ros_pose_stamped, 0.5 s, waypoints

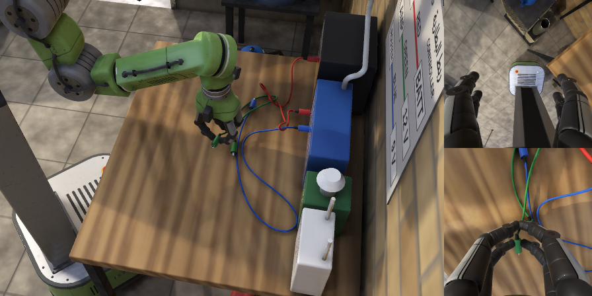R 314 -405 54, 8 4 -100, 48 -88 0, 0, tips 18 -3 147, 18 7 147, -18 11 146, -18 -12 146. L 370 117 138, 0 0 -100, 0 -100 0, 126, tips 18 74 147, 18 -74 147, -18 -74 147, -18 74 147. Base. Camera -70 -1006 934, 33 51 -80, 83 -56 -1
right_pose: {position: {x: 0.3135, y: -0.4047, z: 0.0541}, orientation: {x: -0.968, y: -0.247, z: -0.043, w: 0.010}}
right_gripper: {position: 0.0000}
right_thumb: {thumb_x: 0.0184, thumb_y: -0.0026, thumb_z: 0.1469}
right_index: {index_x: 0.0184, index_y: 0.0068, index_z: 0.1474}
right_middle: {middle_x: -0.0184, middle_y: 0.0106, middle_z: 0.1458}
right_ring: {ring_x: -0.0184, ring_y: -0.0123, ring_z: 0.1457}
left_pose: {position: {x: 0.3703, y: 0.1171, z: 0.1376}, orientation: {x: -1.000, y: 0.000, z: 0.001, w: 0.000}}
left_gripper: {position: 0.1261}
left_thumb: {thumb_x: 0.0184, thumb_y: 0.0740, thumb_z: 0.1466}
left_index: {index_x: 0.0184, index_y: -0.0741, index_z: 0.1465}
left_middle: {middle_x: -0.0184, middle_y: -0.0741, middle_z: 0.1465}
left_ring: {ring_x: -0.0184, ring_y: 0.0741, ring_z: 0.1465}
base: {forward: 0.0000, left: 0.0000, turn_left: 0.000}

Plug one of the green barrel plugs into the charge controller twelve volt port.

right_pose: {position: {x: 0.3192, y: -0.4151, z: 0.0745}, orientation: {x: -0.930, y: -0.364, z: -0.040, w: 0.016}}
right_thumb: {thumb_x: 0.0184, thumb_y: 0.0249, thumb_z: 0.1284}
right_index: {index_x: 0.0184, index_y: -0.0336, index_z: 0.1189}
right_middle: {middle_x: -0.0184, middle_y: -0.0249, middle_z: 0.1223}
right_ring: {ring_x: -0.0184, ring_y: 0.0242, ring_z: 0.1226}
left_pose: {position: {x: 0.3705, y: 0.1169, z: 0.1375}, orientation: {x: -1.000, y: 0.000, z: 0.001, w: 0.000}}
